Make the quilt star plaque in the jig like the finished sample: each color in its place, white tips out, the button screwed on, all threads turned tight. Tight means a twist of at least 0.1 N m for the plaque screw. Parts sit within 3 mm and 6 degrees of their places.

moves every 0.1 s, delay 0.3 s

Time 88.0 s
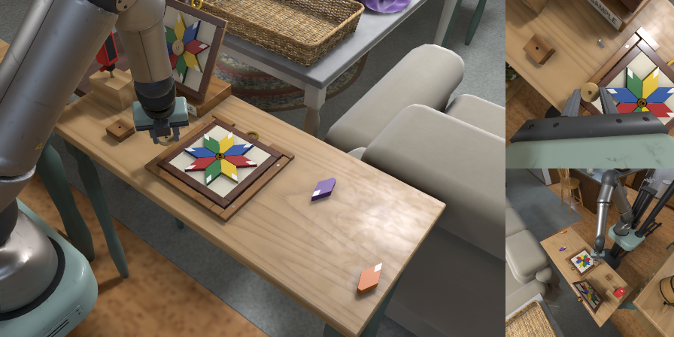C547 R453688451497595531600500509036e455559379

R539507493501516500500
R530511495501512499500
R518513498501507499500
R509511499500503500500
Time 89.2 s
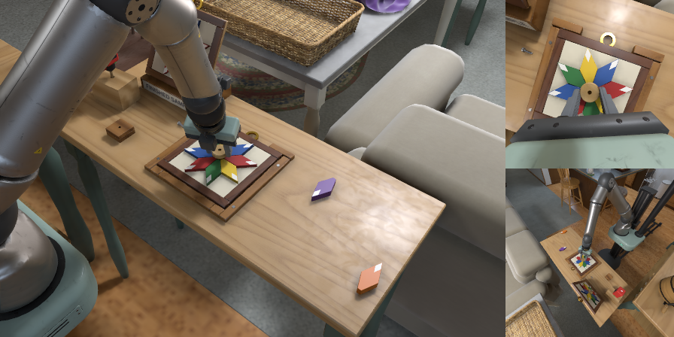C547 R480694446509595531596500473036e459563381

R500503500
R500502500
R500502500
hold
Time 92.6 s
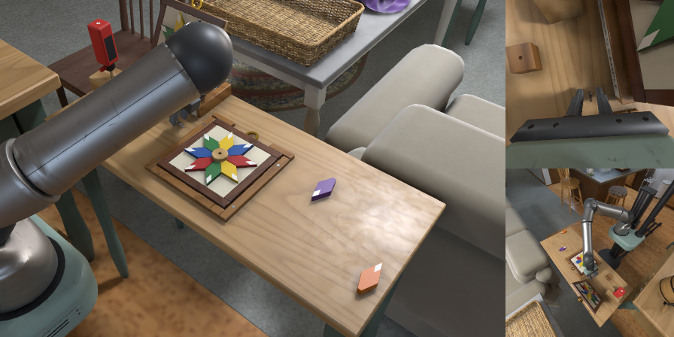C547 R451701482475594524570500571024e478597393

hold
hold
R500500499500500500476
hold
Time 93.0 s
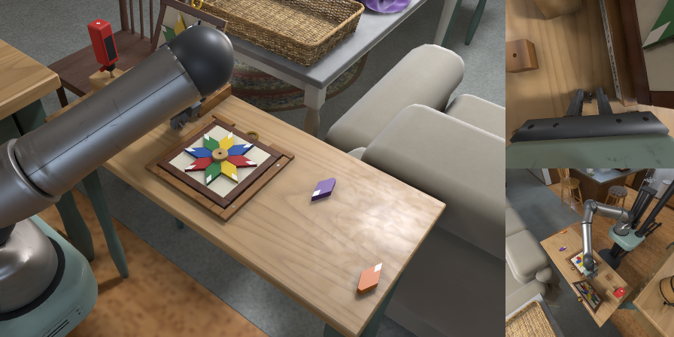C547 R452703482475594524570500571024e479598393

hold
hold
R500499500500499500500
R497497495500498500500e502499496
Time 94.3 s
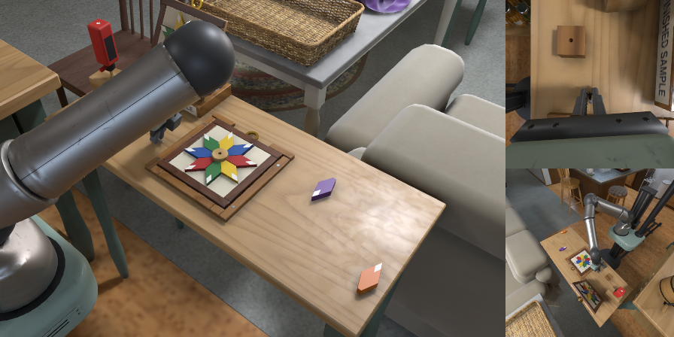C547 R438701463471594518552500585009e479592385

R500500500
hold
hold
hold
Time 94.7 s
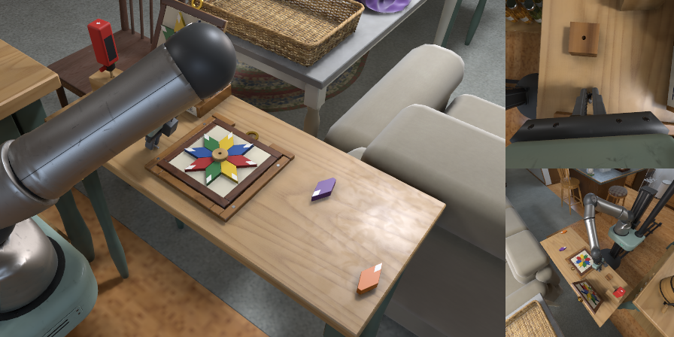C547 R437702462470594517550500587009e480592384

R500500500500500500519
hold
hold
hold
R500498500499500498500
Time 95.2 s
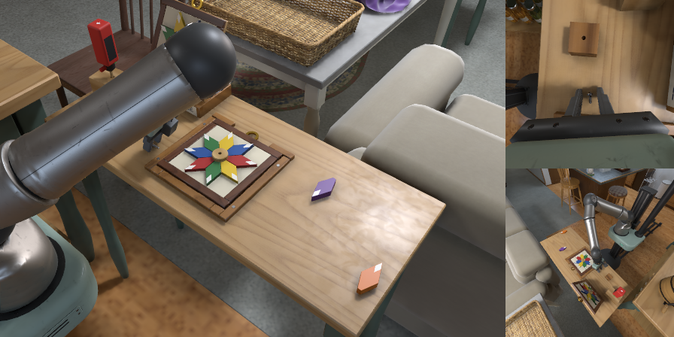C547 R437702462470594517550500587028e480592385

R500495500498500496500
R500495500494500490500
R501498499489500481500e463471536
R501499500486500475500
R502499499485500473500
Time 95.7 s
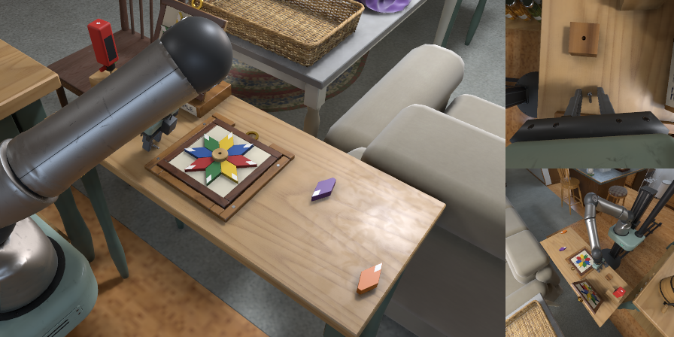C547 R437701461475596514550500586028e475587389

R502497499484500471500
R502496499484500471500
R502496499484500472500e457511542
R502496500485500474500e462518539
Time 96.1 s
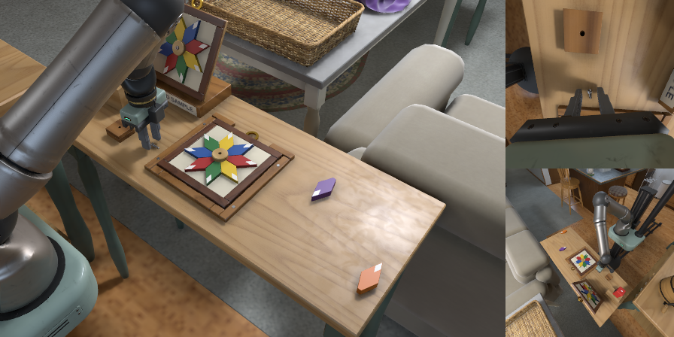C547 R438700461517598490550500586028e453578410

R500496500488500478500e468517531
R500496500491500484500
R501498500495500491500
R500500500498500496500
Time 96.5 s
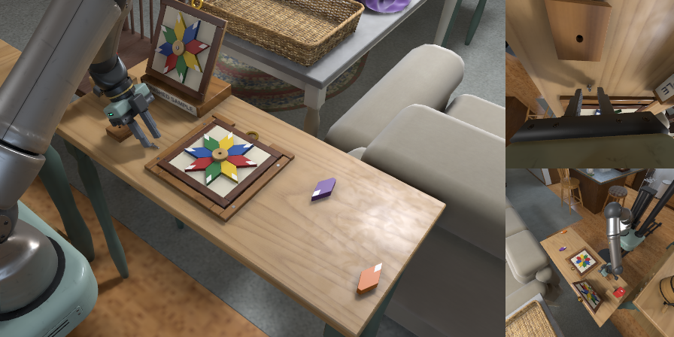C547 R438699461551581470550500586028e437583426

R500500499
hold
hold
R500504500500500500496
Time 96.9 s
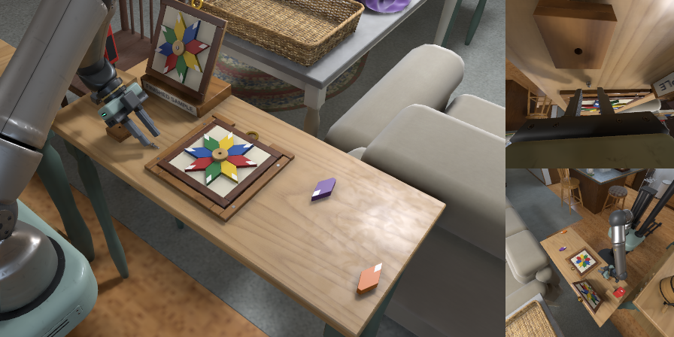C547 R438698461558574466551500586028e433586429

R500508500
R500509500
R499507500
R499504500
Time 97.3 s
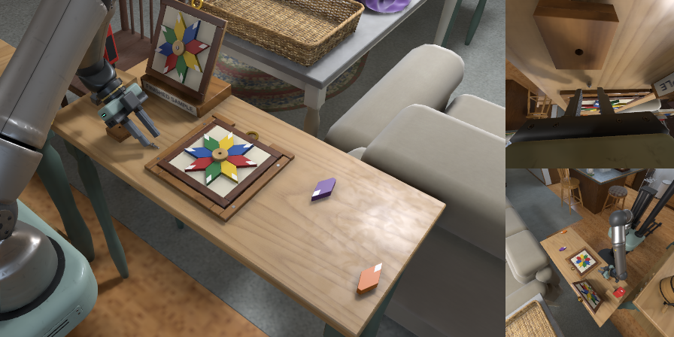C547 R438699461558574466551500586024e433587430

hold
hold
R500500500500500500476
hold
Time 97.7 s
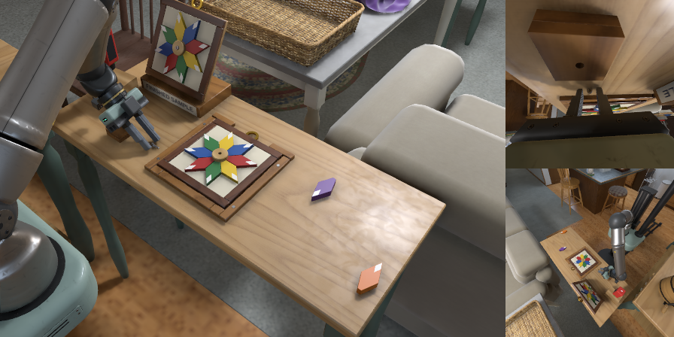C547 R438702461558574466551500586024e433588431

hold
hold
R501498500
R501490500
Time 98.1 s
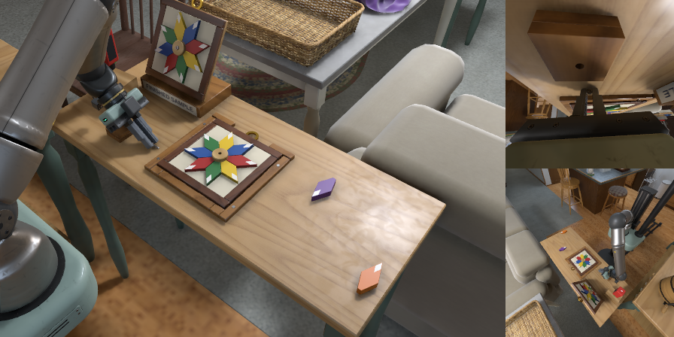C547 R438702461558574466551500586009e433588431

R502481499502500501500
R510474496510503505500
R521472493518506510500
R528479489524508514500e529456444
R530488489526510516500e530463440
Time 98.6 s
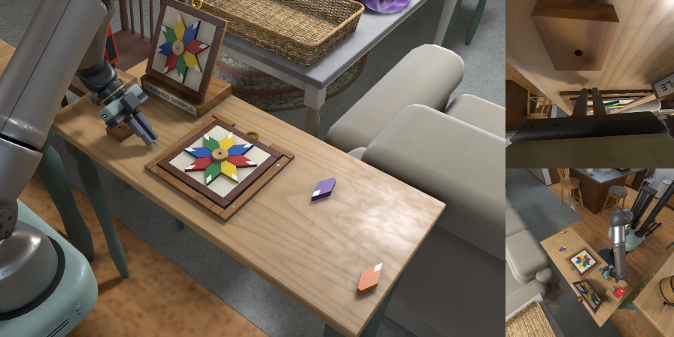C547 R439696461556576469551498586009e435580425

R532494489527511518500e527471440
R532496490527511520500e526479441
R531497489525512521500e528488442
R531497489524512522500
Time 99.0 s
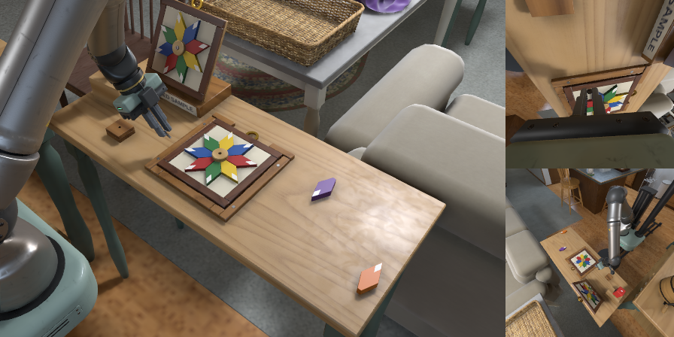C547 R453688455532595498567478571009e447563399

R530497490523511522500e540511438
R530497490521510522500e548526432
R530499491520509522500e557548421
R529502491519509522500e557570415
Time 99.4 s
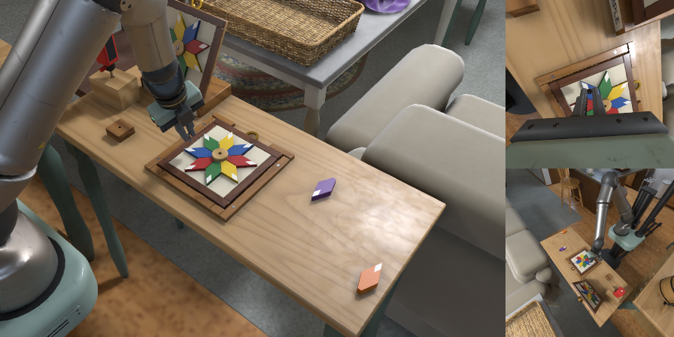C547 R465686451507596527583479552009e461562373

R522506493514507518500e541566434
R513511496508504511500e523548463
R505510499504502505500e510525485
hold
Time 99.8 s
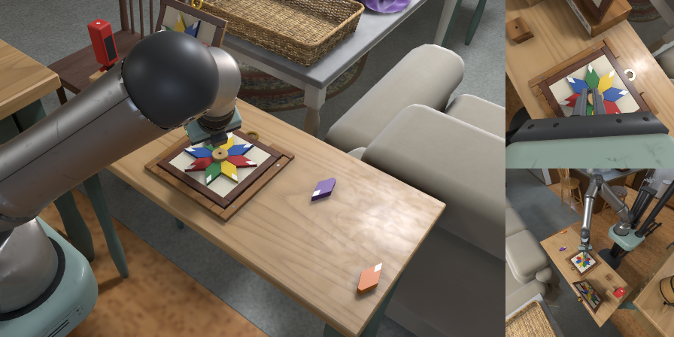C547 R478686446484583554594495535009e482586340

hold
hold
R500503500
R500505500
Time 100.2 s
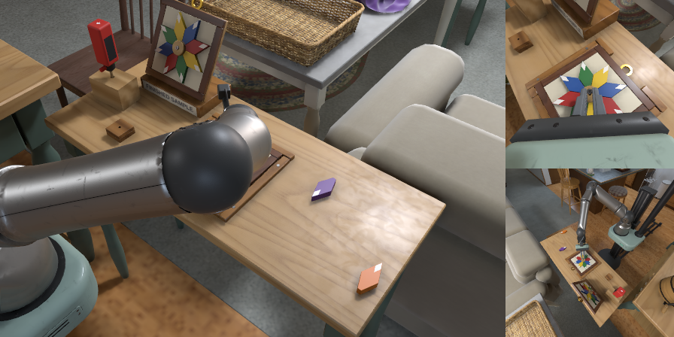C547 R480689446480578559595500532009e484593336

R500505500
R500505500
R500505500
R500504500
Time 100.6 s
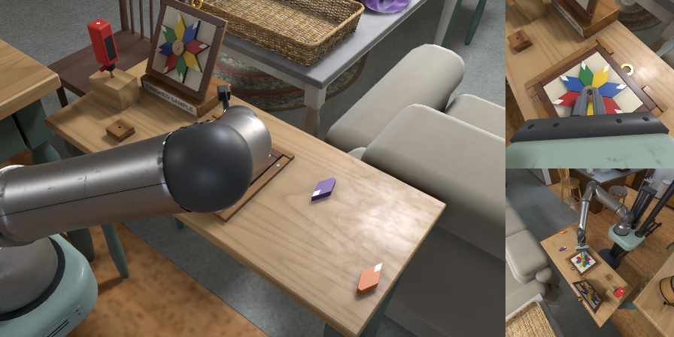C547 R480691446480578559595500532009e485594337

R500504500
R500504500
hold
hold
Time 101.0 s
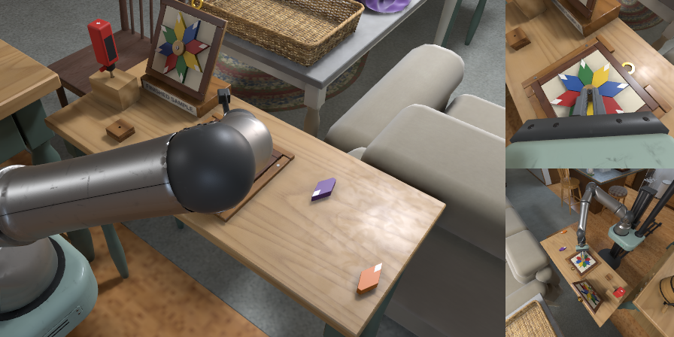C547 R480693446480578559595500532009e485595338

hold
R499500500500500500540
R499500500500500500540
R500500500500500500540
R500500500500500500525
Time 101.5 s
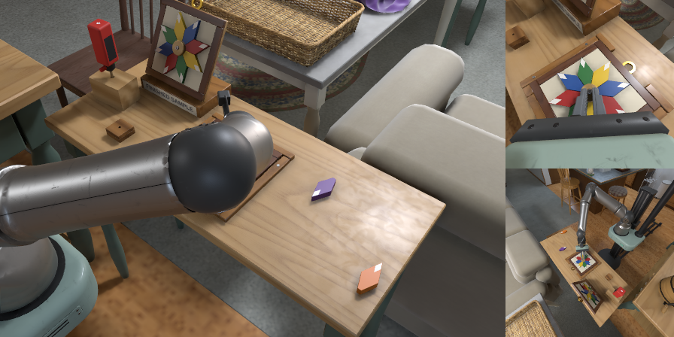C547 R480693446480578559595500532009e485595338

hold
hold
R500495500
R500486500
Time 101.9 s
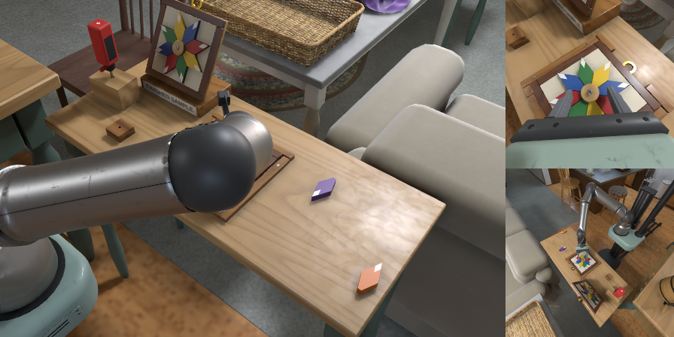C547 R480693446480578559595500532068e485595338

R497474502499501500500
R492463506498502500500
R484460512497504501500
R476464519495507502500
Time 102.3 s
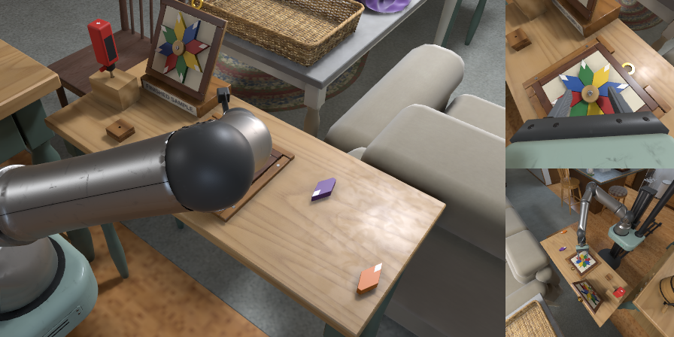C547 R480689446480578559595500532068e483590337

R469470524494510502500
R465475527494511501500
R464479528494511501500
R464480528494512501500
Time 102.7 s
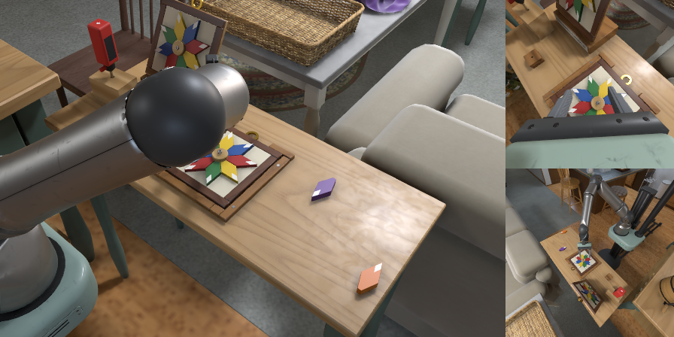C547 R471672453484582555597503524068e472571348

R463480528494512501500
R463480528495512500500
R464480528495512500500e455481532
R463480528495512500500e460486528
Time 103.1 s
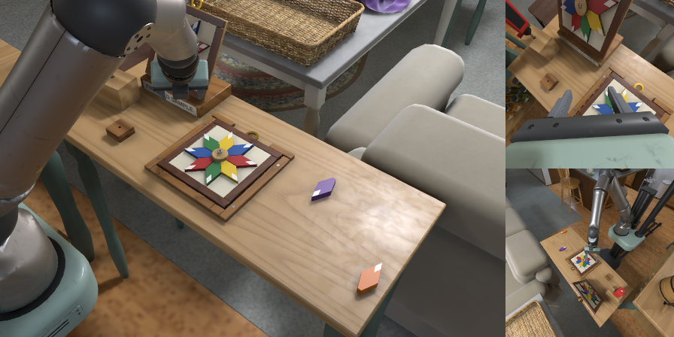C547 R455663465492586550600506505068e452554367

R464481528495513500500
R463480528495513500500
R463480528496513500500
R464480528497513499500
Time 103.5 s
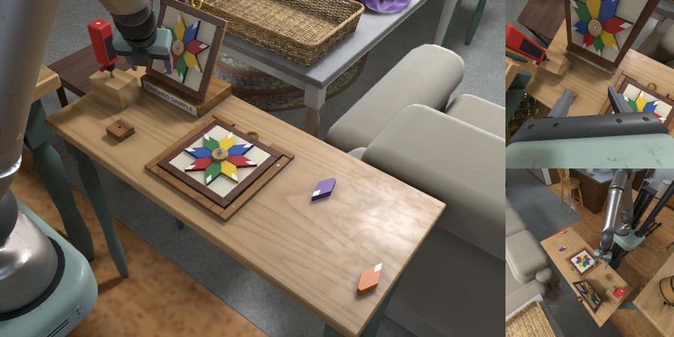C547 R437653480502591542598506483068e433547381

R463480529497513499500
R463481528497512499500
R465485527497512499500
R466491526497512499500
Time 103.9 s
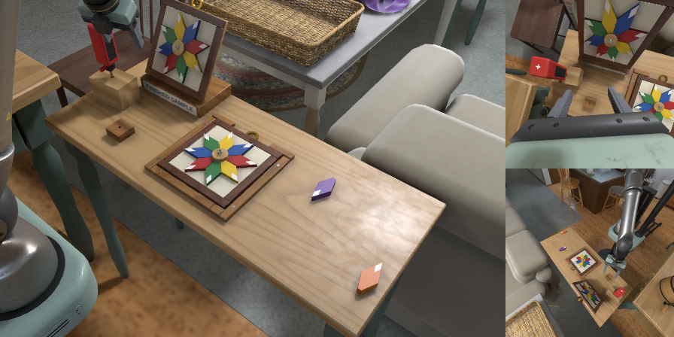C547 R423645491509592537594504465068e421547391

R473500520498510499500e489514526
R485509512499505499500
R494510505500502499500
R497506501
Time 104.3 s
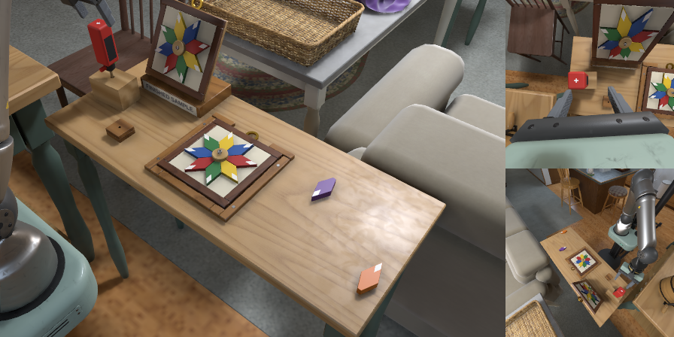C547 R407639503517594530586501449068e415553404

hold
R501500500
hold
hold
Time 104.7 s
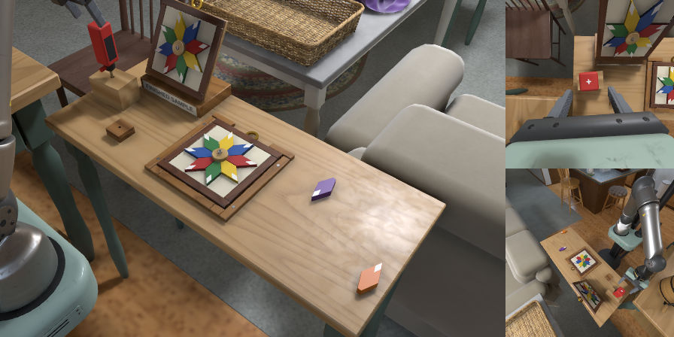C547 R404643505519594529584500445068e414554406

R502508503
R503518506
R505528509
R506533510
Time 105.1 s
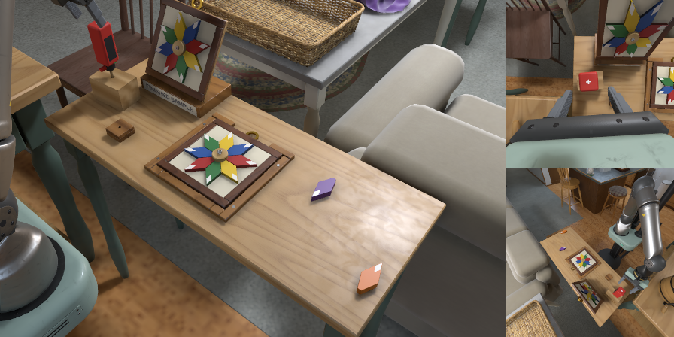C547 R405644505519594529584500446068e414555407

R506532510
R505527508
R504521506
R502516504
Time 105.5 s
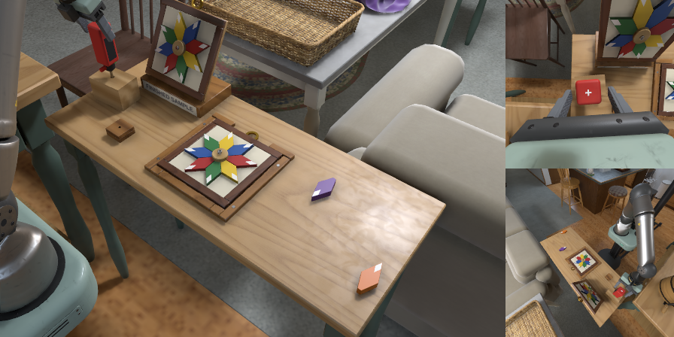C547 R408659510519594528584500446068e415561414

R501508502
R501502501
hold
R500500500
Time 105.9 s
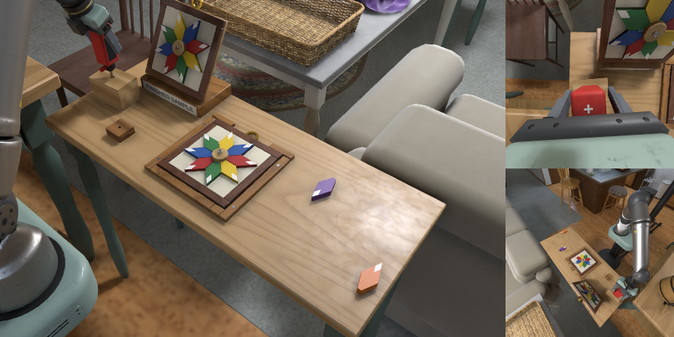C547 R409665511519594529584500446068e415564418

R500500500500500500460
R500500500500500500460
R500500500500500500460
R500500499500500500490
R500498500500500500490
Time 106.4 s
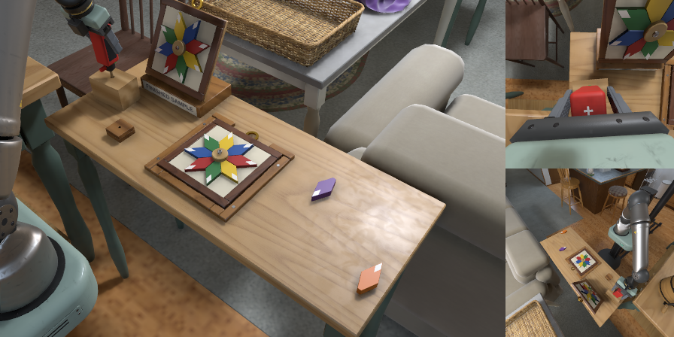C547 R409665512519594529584500446042e415564418

R500490500500500500490
R500479500
R500467500
R500460500e503489487
R499456500e503489487
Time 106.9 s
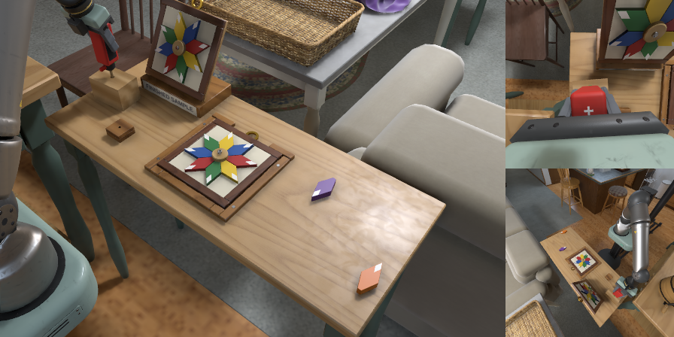C547 R409662512519594529584500446042e415563416

R502458497
R513466488
R527477477
R536488470
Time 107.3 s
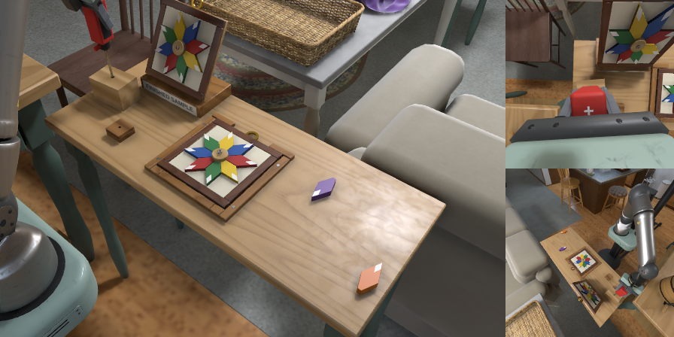C547 R409642511519594529584500446042e416558410

R538497468
R539501467
R540502466
R540502466
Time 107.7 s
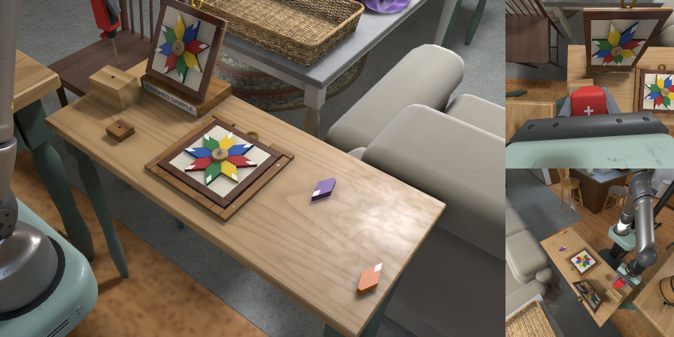C547 R421636501519594529584500446042e419550397

R539502466
R540502466
R540502466
R539502466
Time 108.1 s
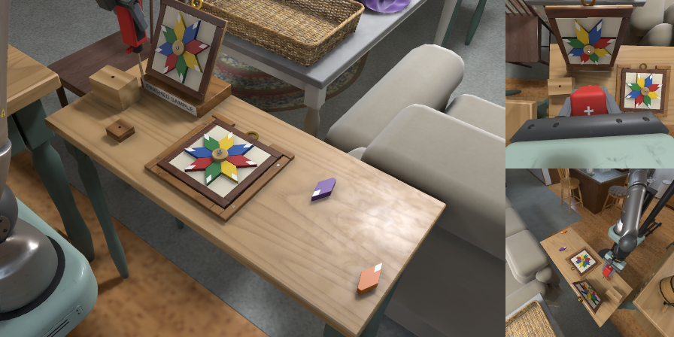C547 R439637485519594529584500446042e421545384

R539502466e505497480
R540502466
R539503467
R536506469
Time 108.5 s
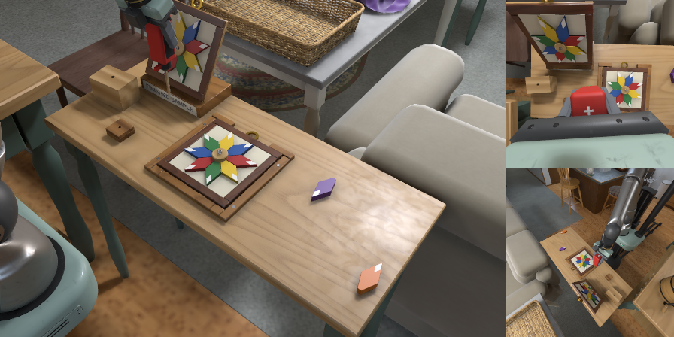C547 R456639470519594529584500446042e422542374

R535511470
R529519476
R520525482
R511523490
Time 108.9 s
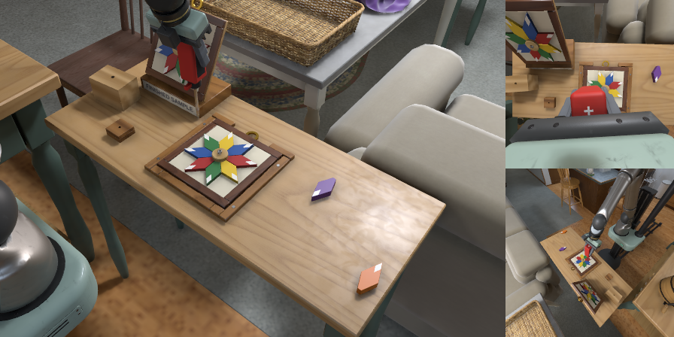C547 R473641455519594529584500446042e425542369

R505518495
R501509499
R500502500
hold
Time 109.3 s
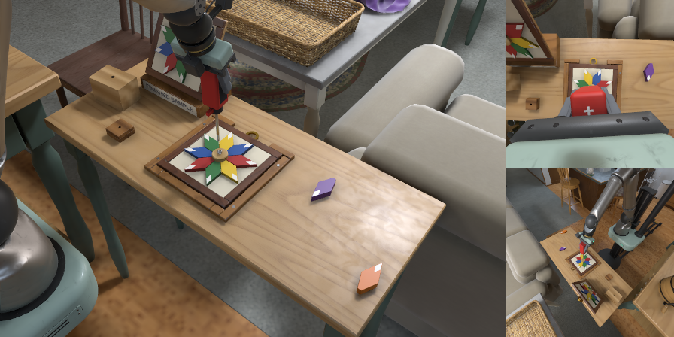C547 R481651448519594529584500446042e431544369

hold
R499502499499500500500
R499504499
R500505500
R500505499
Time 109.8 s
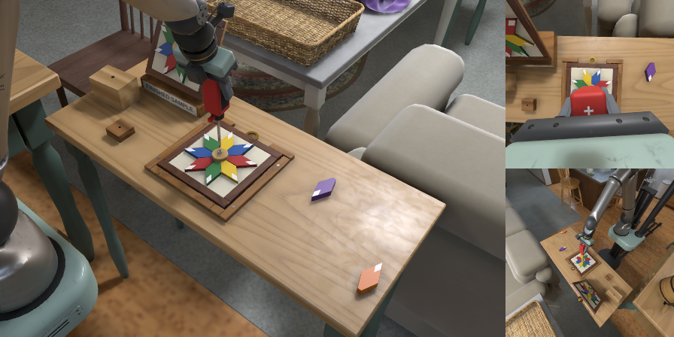C547 R481653448519594529584500446042e432544370

R500505499
R500505500
R500505499
R500506499
